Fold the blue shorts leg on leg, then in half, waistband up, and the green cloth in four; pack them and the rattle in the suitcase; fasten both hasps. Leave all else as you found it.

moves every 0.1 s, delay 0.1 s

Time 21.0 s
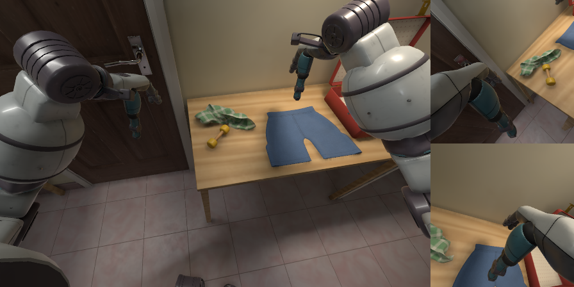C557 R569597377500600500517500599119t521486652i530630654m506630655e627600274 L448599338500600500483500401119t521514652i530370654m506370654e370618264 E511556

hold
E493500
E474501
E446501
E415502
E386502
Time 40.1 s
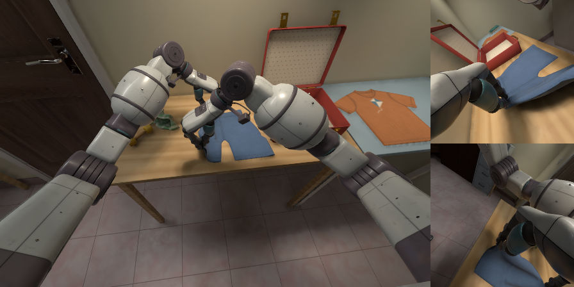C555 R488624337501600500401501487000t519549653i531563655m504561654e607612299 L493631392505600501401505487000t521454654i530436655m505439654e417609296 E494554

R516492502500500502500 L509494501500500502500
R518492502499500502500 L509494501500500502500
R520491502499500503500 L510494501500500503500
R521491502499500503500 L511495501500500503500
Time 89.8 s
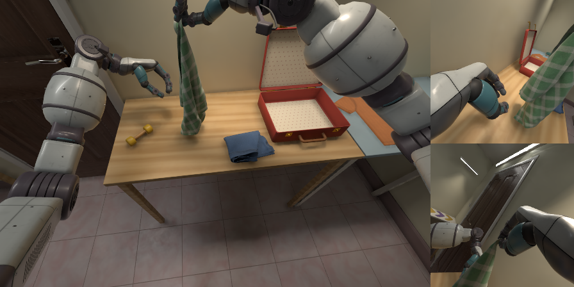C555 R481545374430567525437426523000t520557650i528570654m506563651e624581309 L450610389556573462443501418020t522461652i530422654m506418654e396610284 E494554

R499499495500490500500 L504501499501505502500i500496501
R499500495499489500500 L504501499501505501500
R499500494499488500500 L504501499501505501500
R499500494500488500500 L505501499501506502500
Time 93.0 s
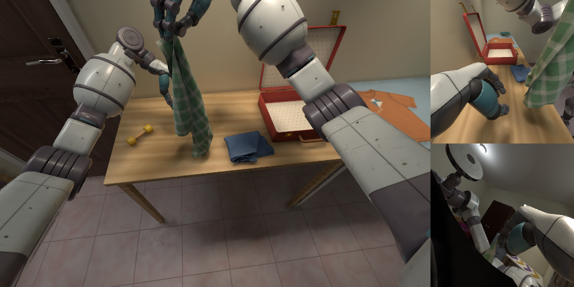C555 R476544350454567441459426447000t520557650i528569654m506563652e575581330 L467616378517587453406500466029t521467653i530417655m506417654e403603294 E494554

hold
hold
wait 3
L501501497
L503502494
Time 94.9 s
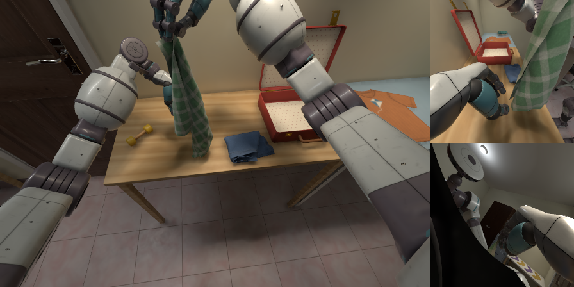C555 R476544350454567441459426447000t520557650i528569654m506563652e575581330 L471619368517587453406500466029t521467653i530417655m506417654e401610287 E494554

hold
L500499500500499500500
L501498500500497500500
L501498500500494500500
L501497499500493500500
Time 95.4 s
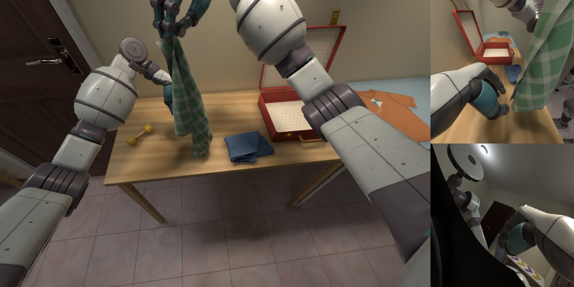C555 R476544350454567441459426447000t520557650i528569654m506563652e575581330 L472618368519587454407500463029t521467653i530417655m506417654e400611286 E494554

L501497499500492500500
L502497499500491500500
L503499499500491500500
L503499498500493500500
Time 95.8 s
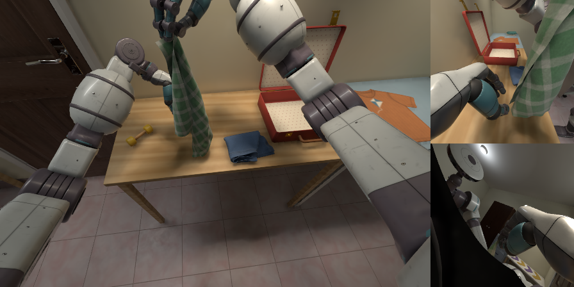C555 R476544350454567441459426447000t520557650i528569654m506563652e575581330 L473617368524587456412500452029t521467653i530417655m506417654e398613282 E494554

L504499497500495500500
L504499496500496500500
L504500495500497500500
L504500494500498500500
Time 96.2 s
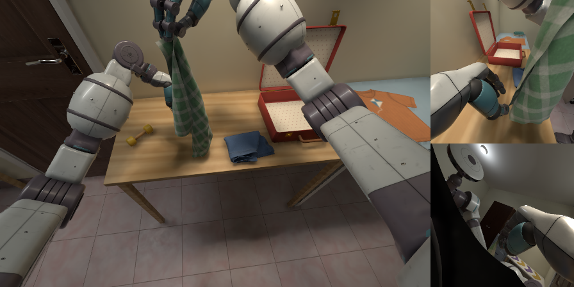C555 R476544350454567441459426447000t520557650i528569654m506563652e575581330 L474617366527587458416500445029t521467653i530417655m506417654e397615280 E494554

L504500493500498500500
L504499493500498500500
L503500494500498500500
L503500496
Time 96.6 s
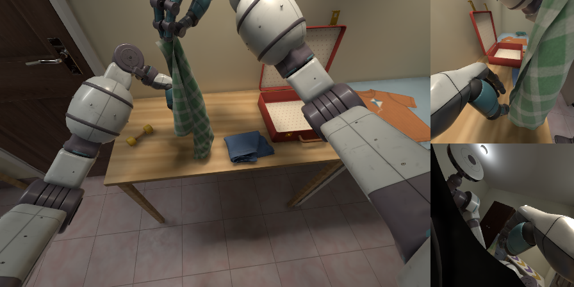C555 R476544350454567441459426447000t520557650i528569654m506563652e575581330 L476617364528587459418500443029t521467653i530417655m506417654e397616278 E494554

hold
L501500499
hold
hold
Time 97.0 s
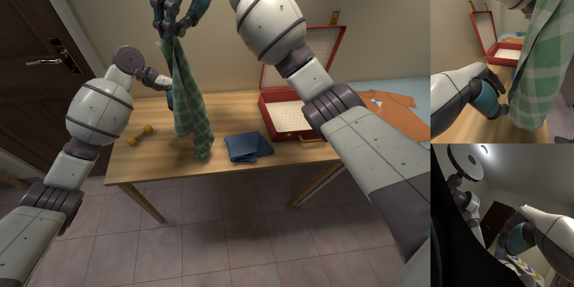C555 R476544350454567441459426447000t520557650i528569654m506563652e575581330 L477617363529587459418500442029t521467653i530417655m506417654e397617277 E494554

hold
L499500503
L498500506
L496500507
L495500507
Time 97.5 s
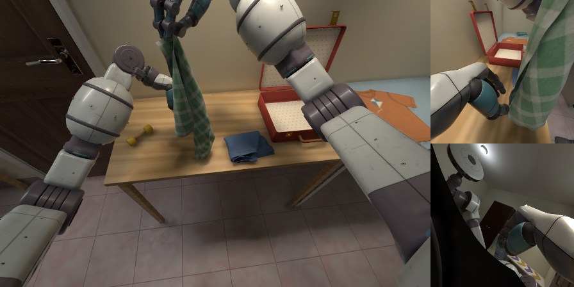C555 R476544350454567441459426447000t520557650i528569654m506563652e575581330 L476617365529587459418500442029t521467653i530417655m506417654e397616278 E494554

L494500506
L494500504
L493500502
L493500501
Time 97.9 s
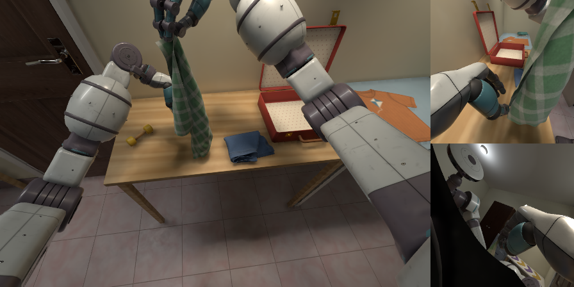C555 R476544350454567441459426447000t520557650i528569654m506563652e575581330 L473617366529587459418500442029t521467653i530417655m506417654e396615279 E494554

L493500501
L494500500
hold
hold
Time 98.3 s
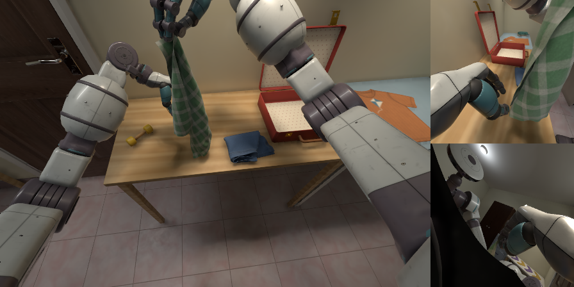C555 R476544350454567441459426447000t520557650i528569654m506563652e575581330 L471617367529587459418500442029t521467653i530417655m506417654e395615278 E494554

L500500500
hold
hold
hold
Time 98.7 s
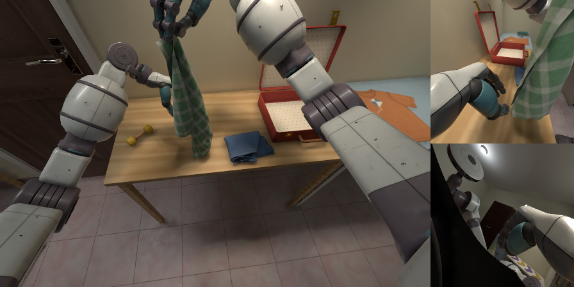C555 R476544350454567441459426447000t520557650i528569654m506563652e575581330 L471617367529587459418500442029t521467653i530417655m506417654e395615278 E494554

hold
hold
hold
hold
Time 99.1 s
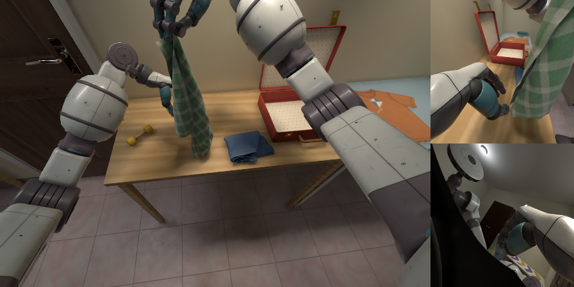C555 R476544350454567441459426447000t520557650i528569654m506563652e575581330 L471617367529587459418500442029t521467653i530417655m506417654e395615278 E494554

hold
hold
hold
hold
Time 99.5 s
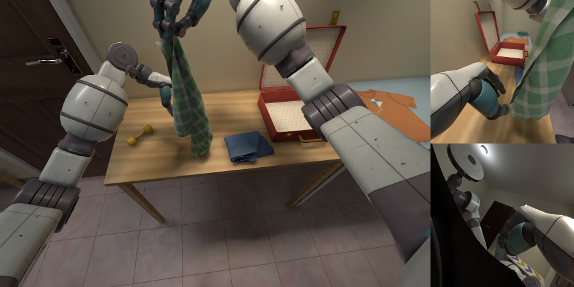C555 R476544350454567441459426447000t520557650i528569654m506563652e575581330 L471617367529587459418500442029t521467653i530417655m506417654e395615278 E494554

hold
hold
hold
hold
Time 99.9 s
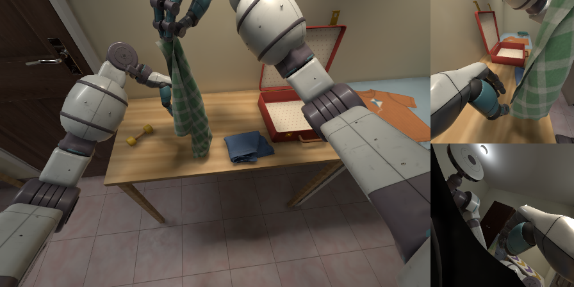C555 R476544350454567441459426447000t520557650i528569654m506563652e575581330 L471617367529587459418500442029t521467653i530417655m506417654e395615278 E494554

hold
hold
hold
hold
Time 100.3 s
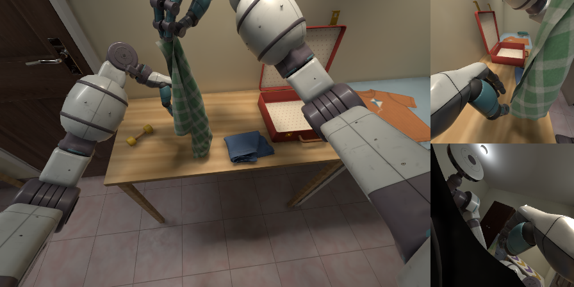C555 R476544350454567441459426447000t520557650i528569654m506563652e575581330 L471617367529587459418500442029t521467653i530417655m506417654e395615278 E494554

hold
L501500498
L501500497
L502500496
L502499495
L502500495
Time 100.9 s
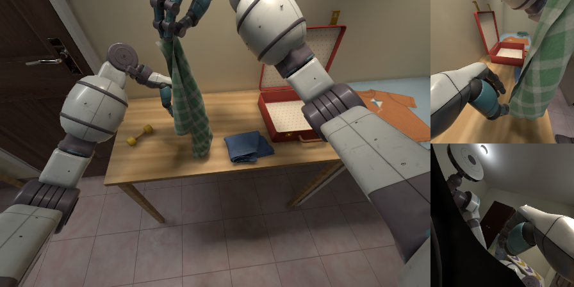C555 R476544350454567441459426447000t520557650i528569654m506563652e575581330 L472617365529587459418500442029t521467653i530417655m506417654e395615277 E494554

L502499495
L503499494
L503499494
L503500495
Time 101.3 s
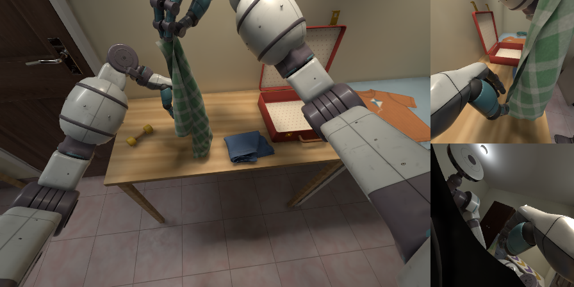C555 R476544350454567441459426447000t520557650i528569654m506563652e575581330 L473616362529587459418500442029t521467653i530417655m506417654e395616276 E494554

L502499495
L502499496
L501500497
L501500498
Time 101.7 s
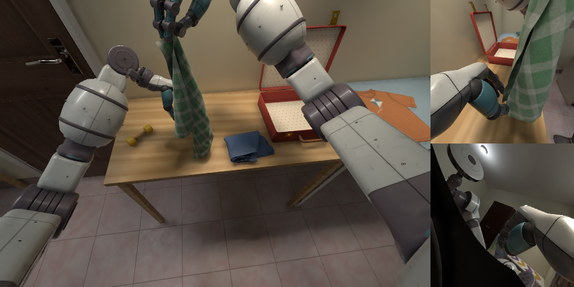C555 R476544350454567441459426447000t520557650i528569654m506563652e575581330 L474616361529587459418500442029t521467653i530417655m506417654e394617275 E494554

hold
L500500500
hold
Lt500498500i500502500m500502500
L500500499t500495500i500506500m500505500
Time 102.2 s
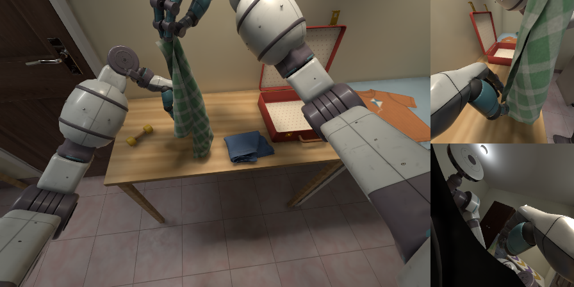C555 R476544350454567441459426447000t520557650i528569654m506563652e575581330 L474616360529587459418500442029t521467653i530417655m506417654e394617275 E494554

L501501498t500495500m500505500
L502501498t500496500i500506500m500505500
L502501498t500496500i500506500m500505500
Li500506500m500505500
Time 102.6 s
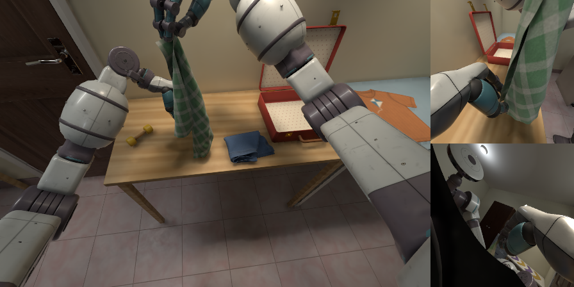C555 R476544350454567441459426447000t520557650i528569654m506563652e575581330 L474616360529587459418500442016t521461653i530425655m506424655e394617275 E494554

Lt500496500i500506500m500505500
Lt500496500i500506500m500505500
Lt500496500i500506500m500505500
Lt500496500i500507500m500505500
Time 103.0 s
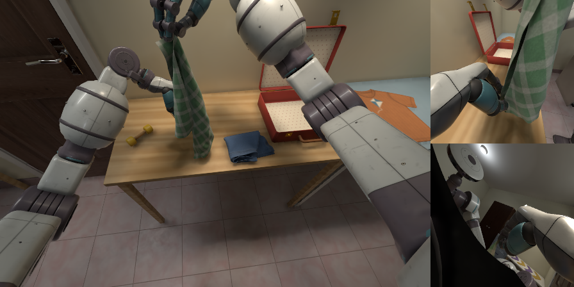C555 R476544350454567441459426447000t520557650i528569654m506563652e575581330 L474617360529587459418500442004t522456653i530432655m506430655e394617275 E494554

Lt500496500i500507499m500505500
Lt500496500m500506500
Lt500495500m500506500
Lt500494500
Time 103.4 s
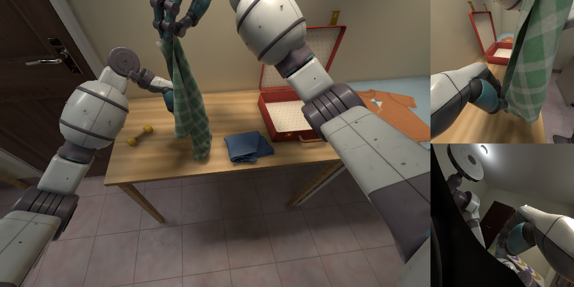C555 R476544350454567441459426447000t520557650i528569654m506563652e575581330 L474617360529587459418500442000t521454654i530436655m506437655e394617275 E494554

Lt500497499m500501499
Lt501484494i499513495m501505497
Lt503471488i498521491m501509495
Lt505462483i498527487m501512494
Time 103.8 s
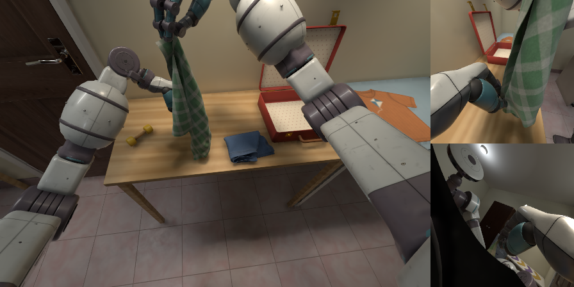C555 R476544350454567441459426447000t520557650i528569654m506563652e575581330 L474617360529587459418500442000t521452653i533437655m506441653e394617275 E494554

Li496526488
Lt506468485i493523489
Li496526488
hold
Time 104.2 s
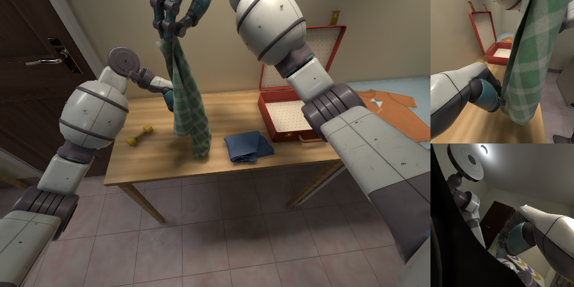C555 R476544350454567441459426447000t520557650i528569654m506563652e575581330 L474617360529587459418500442000t518448652i531436655m505443653e394617275 E494554

hold
hold
hold
hold
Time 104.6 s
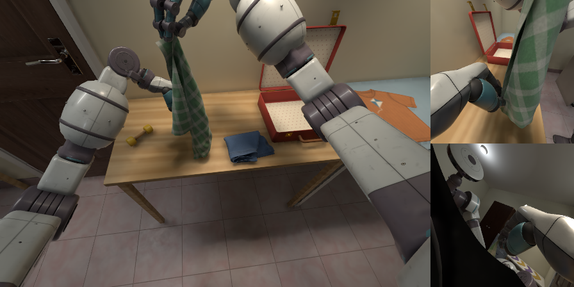C555 R476544350454567441459426447000t520557650i528569654m506563652e575581330 L474617360529587459418500442000t518448652i531437655m505443653e394617275 E494554

hold
L498499504500499500500
L495498508500497500500
L493498511500497500500
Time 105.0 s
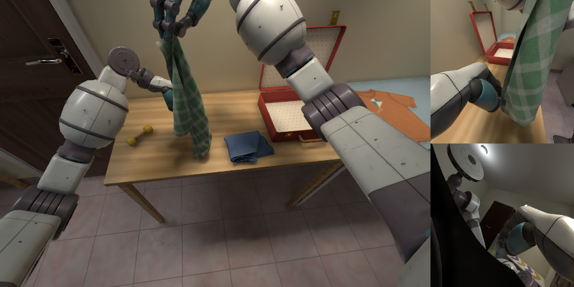C555 R476544350454567441459426447000t520557650i528569654m506563652e575581330 L473616361529587460420500441000t518448652i531437655m505443653e394617275 E494554

L492498512500496500500
L491496513500496500500
L489495513501495500500
L487495512501495500500
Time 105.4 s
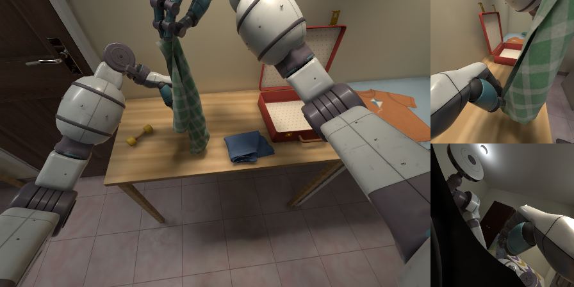C555 R476544350454567441459426447000t520557650i528569654m506563652e575581330 L470615367532587462423500436000t518448652i531437655m505443653e393615276 E494554

L487495510500495500500
L486494509500494500500
L486493508500493500500
L485493507500492500500
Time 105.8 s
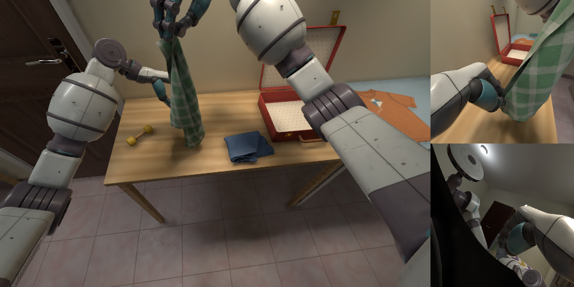C555 R476544350454567441459426447000t520557650i528569654m506563652e575581330 L464612371535586464429500429000t518448652i531437655m505442653e391613276 E494554

L485492506500492500500
L484492504501493500500
L485492503501494500500
L486493502500494500500
